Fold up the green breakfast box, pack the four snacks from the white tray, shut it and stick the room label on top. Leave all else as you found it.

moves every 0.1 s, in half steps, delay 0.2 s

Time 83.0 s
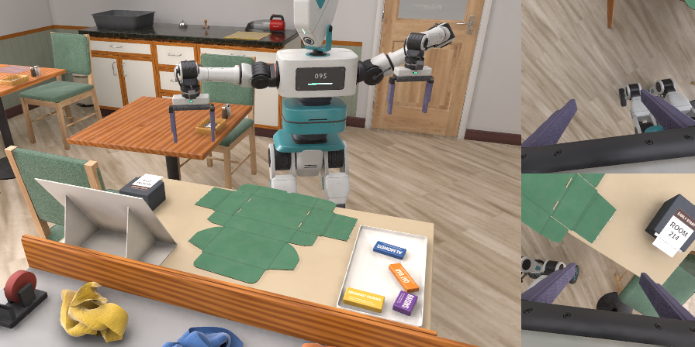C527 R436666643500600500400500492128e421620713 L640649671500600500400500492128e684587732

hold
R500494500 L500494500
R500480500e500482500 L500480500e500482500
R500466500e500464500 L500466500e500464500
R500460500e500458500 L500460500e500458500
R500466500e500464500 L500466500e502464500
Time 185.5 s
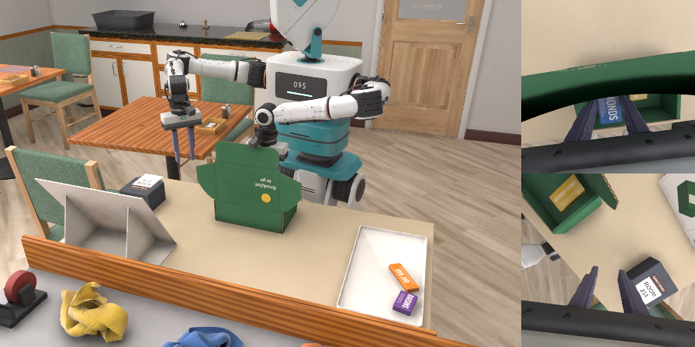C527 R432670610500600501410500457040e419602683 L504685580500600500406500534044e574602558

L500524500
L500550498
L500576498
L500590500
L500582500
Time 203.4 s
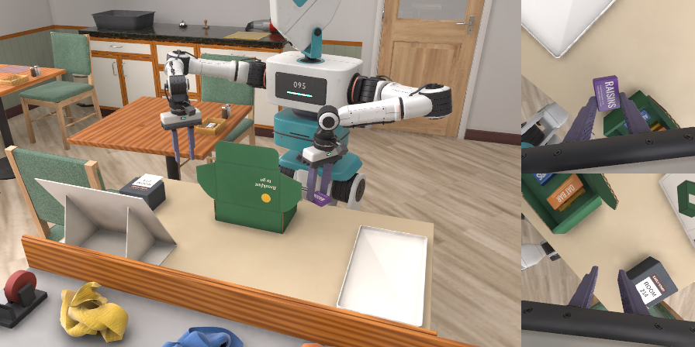C527 R432670610500600501410500457040e419602683 L541682566493600505417497445045e622601558

L414504550506566498500
L409506540504566500500
L403508533504566500500
L414508526504558500500
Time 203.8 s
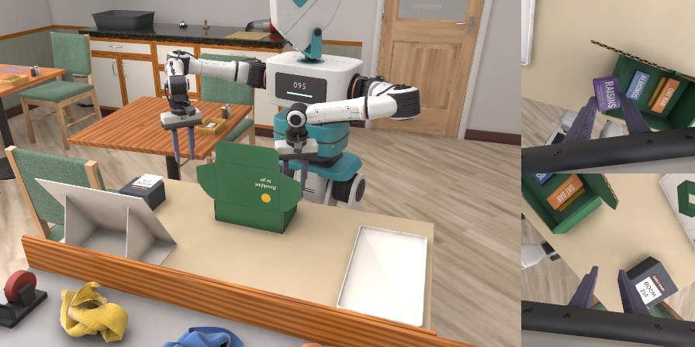C527 R432670610500600501410500457040e419603683 L523682579499599511400500493045e599601554

L432506519502544500500
L459502511500528502500e451502513
L484500505e484498505
Le500498500
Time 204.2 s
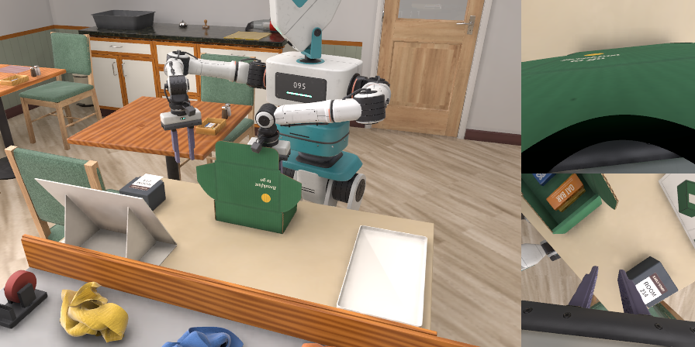C527 R432670610500600501410500457040e419603683 L506684584505599513405501532045e576604557

hold
L500500498
L500514498
L500534498
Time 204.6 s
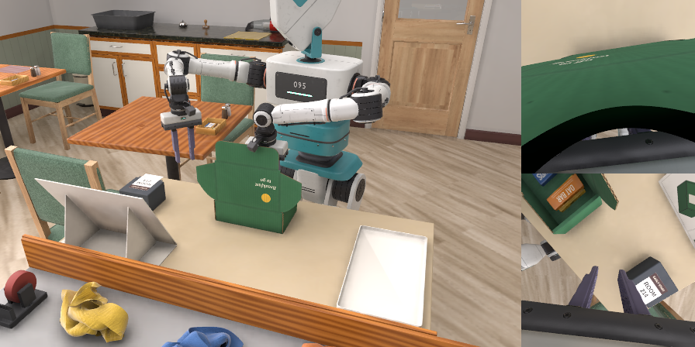C527 R432670610500600500410500457040e419602683 L505684584504599513406500535045e574604557

L500556500
L500574498
L500574498
L500560500
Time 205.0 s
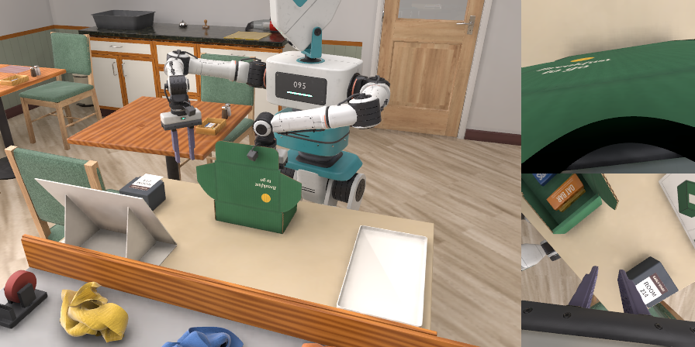C527 R432670610500600500410500457040e419602683 L505693584505599513406500535045e573608557

L500538500
L500518500500500500514
L500508500
L500506500
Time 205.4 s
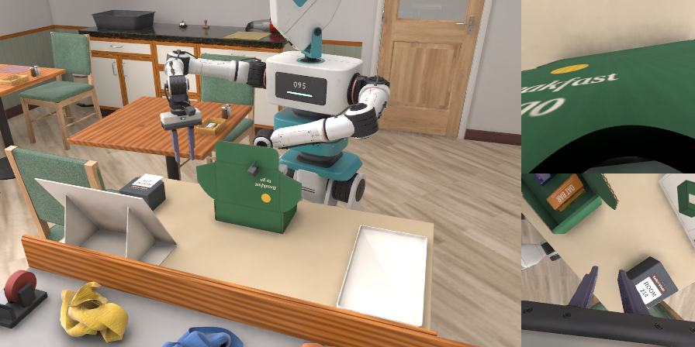C527 R432670610500600501410500457040e419602683 L505705584505599513406500534045e571615557

hold
hold
hold
hold
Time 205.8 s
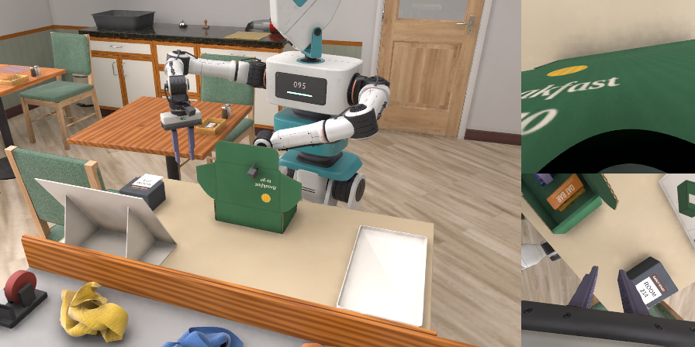C527 R432670610500600501410500457040e419602683 L505705584505599513406500534059e571616557

hold
R511488483500484500500 L500472500e502478500
R520472465500466500500 L502440500
R522458449500450500500 L506410496500498500500
R518452437500438500500 L514394495500492500496
R527448426498432500500 L543400485498476498500
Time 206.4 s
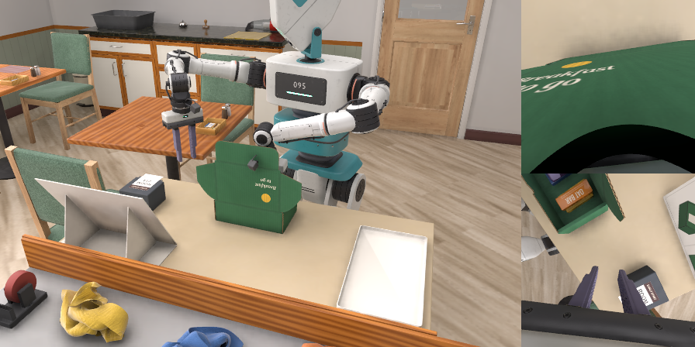C527 R435666605500600501419501442040e420601679 L505696584505599513406500534059e572612557

R538450420498436500500e538472420 L572416475498462498491
R543460429500450502500 L585430466496450498500e601452495
R540474443498466502500 L587440462496440496495e600458503
R522488469498484500500 L581450460496436496500
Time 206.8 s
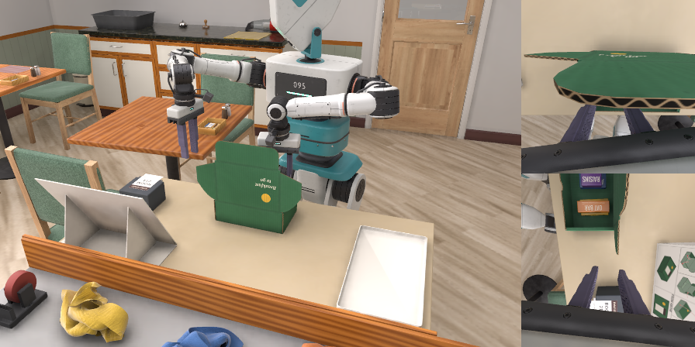C527 R441655588500600501455501411040e426597663 L517675580502599512401500513050e585600555

L579456455496436496496
L580458449494436496500
L570460447494436496500
L532464448496436496500
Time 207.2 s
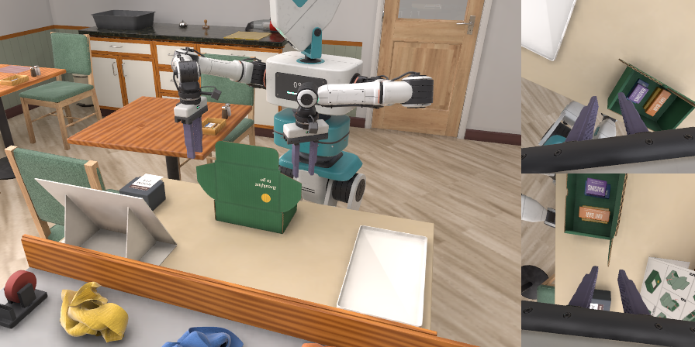C527 R446652583500600500465500406040e431595655 L535664570499600508406502465041e608593557

L490470449496436496500e486474505
L459474453494436494500
L449474456492438495500
L456480465494448498500
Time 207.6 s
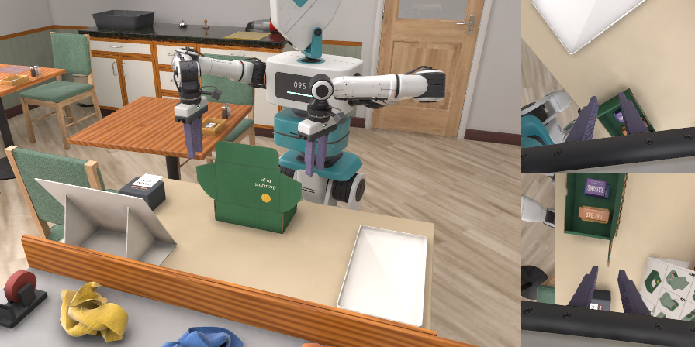C527 R446652583500600500465500406040e431594656 L539656559498600504434502425041e616590560

L470484474496462500500
L483492485496480500500
L494498496498494500500
hold
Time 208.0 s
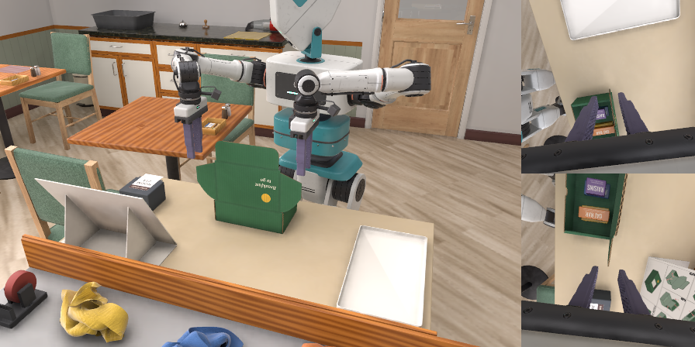C527 R446652583500600500465500406040e431594656 L530652552500600501465501406041e605586559

L500500500
R500502498500498502497 L498502500500500500497
R506512496502498504500 L494510502498500496500
R514522495503500508500 L488522503497500492500
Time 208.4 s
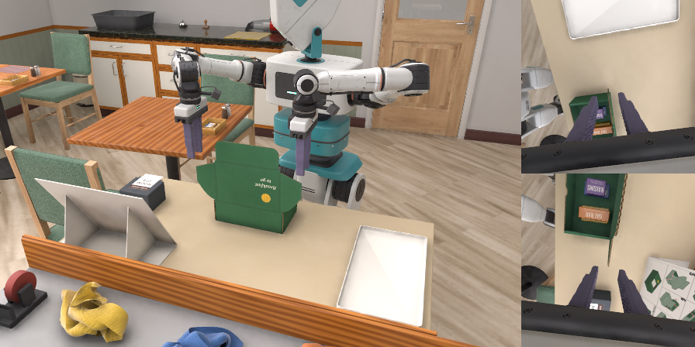C527 R446652583500600500465500406040e431594656 L530652552500600500466500406041e605585559

R521534493505502512500 L482536505495500486494
R523542492507500517495 L477542508495502484494
R523538492507500515500 L479536509495502486500
R517526493505500510468 L486526505497500490468
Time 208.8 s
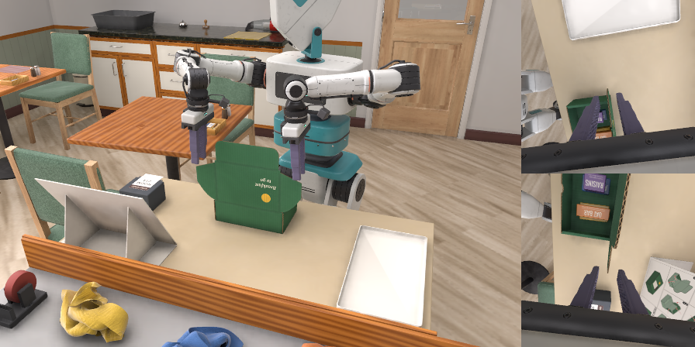C527 R449658582492600503465500406032e433595652 L527658553509600498465501406032e598586559

R508514499 L494514502e478496504
R502504500500500502500 Le494494504
L500502500498500500500
R502502500500502500500 L500502500498498500500
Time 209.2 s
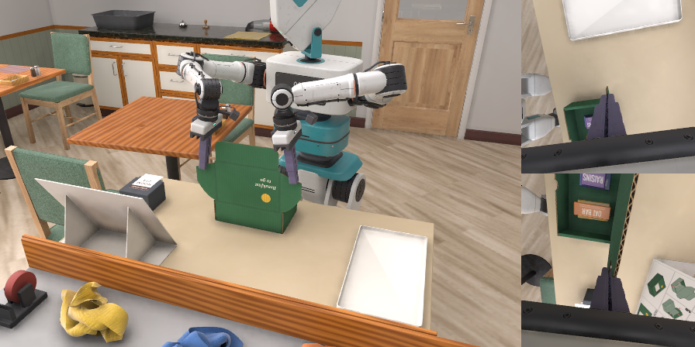C527 R452663580486599506465501406002e437597647 L524663554515599496465501406002e589586559

R504502504500514500500 L500502504500486500500
R505502508500530502500 L501502510500470498500
R509502515502544502500 L503502516500454498500
R513502517502556502500e504494498 L502502522498444498500
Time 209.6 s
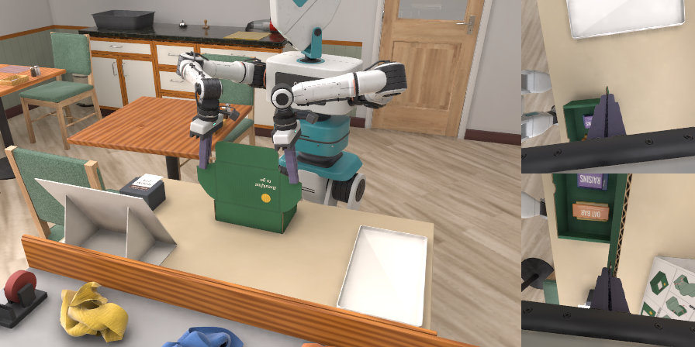C527 R452663581486599507458501409002e436597647 L524663554515599497472501404002e589585560

R519502519502564502500e506490494 L498502524498434496500
R523502518504570502500 L496502528500428496500
R525502516504574502500 L492502528502426496500
R527502512504574502500 L488502527502426496500
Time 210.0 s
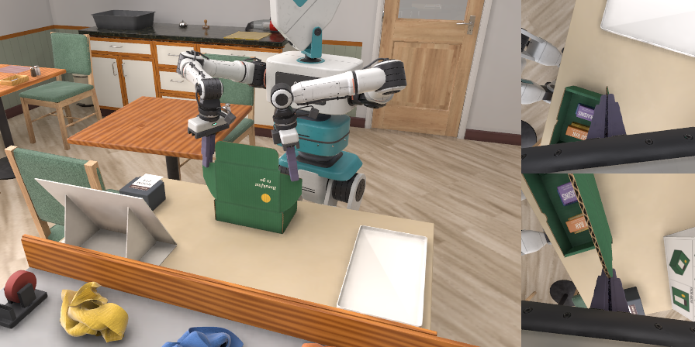C527 R455663585490599513423501436002e437595647 L525663559516599503516500401002e588584560

R530502508504572502500e509496493 L484504525502426496500
R530502506504572500500e509494493 L482504523502426496500
R530504502504572500500e506498494 L481504519502428496500
R528504498504568500500e504500494 L481504517504432496500e494490506
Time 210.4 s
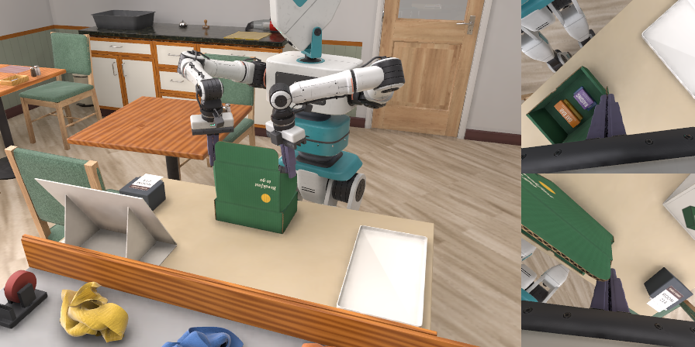C527 R461663587497598518401500486002e438595646 L522662565513598512566500425002e587583561

R524504498504558498500e502500496 L481504513504440498500
R522504498502548498500 L485506511502450498500
R517510509494528502500 L497510516494470504500
R513514521484510505500 L506516523483490507500
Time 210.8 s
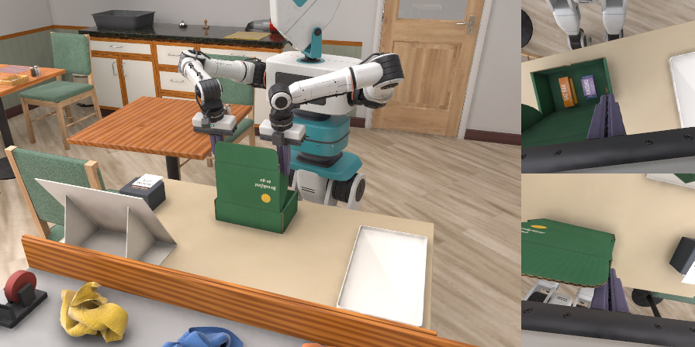C527 R466662587506598518406500533002e438594646 L517662568507598518593500464002e586580562

R512520529475502508500 L512522529475498508500
R512526531471500508500 L514526531471498510500
R514530533469498510500 L514530533469498512500
R512534533469500512500 L514534531467498512500
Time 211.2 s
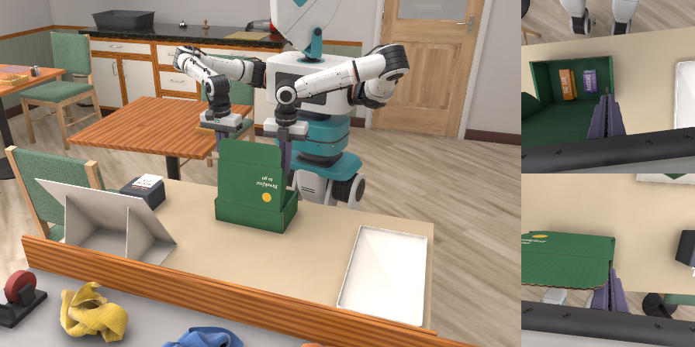C527 R469665592501600501409501541002e433592654 L518665573499600502596501471002e589575565

R512540533467500512500 L514538531465500512500
R510544531467500512500e479508545 L512542529465500512500
R508546527469500510500e484514531 L512542527469498512500
R508542523473500508500e487520517 L511538521473500510500e422480551
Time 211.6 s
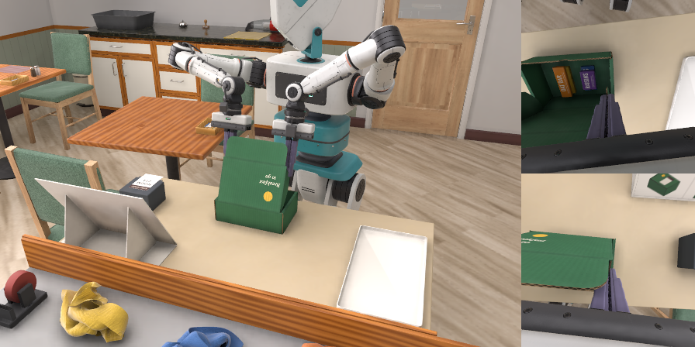C527 R471671598490596472409503541002e426592668 L521671580488596473596503471002e587565573

R505528514488500503500 L507526513488500505500e450492531
L504512506e488502505
R502510504506500496500
hold
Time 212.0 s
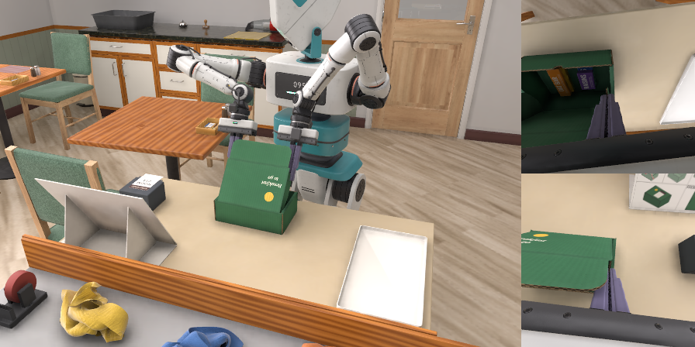C527 R473676602484588455408504540002e423595672 L522677583482588456595505470002e572559584

hold
R500504502502500498516
R500500500500500500520
hold
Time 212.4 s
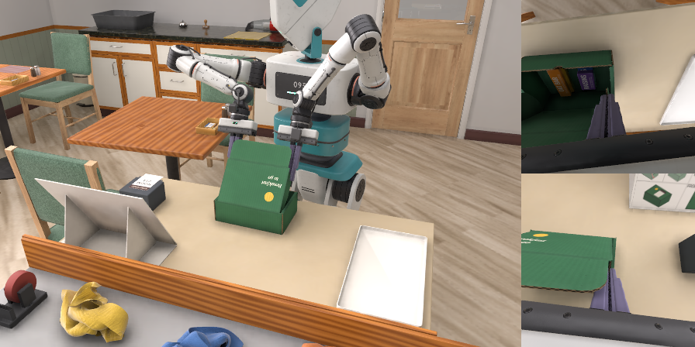C527 R473676602485588455408504540002e423595672 L522677583482588456595505470002e572559584

hold
hold
R500498502502500498500
R507496521514498495500
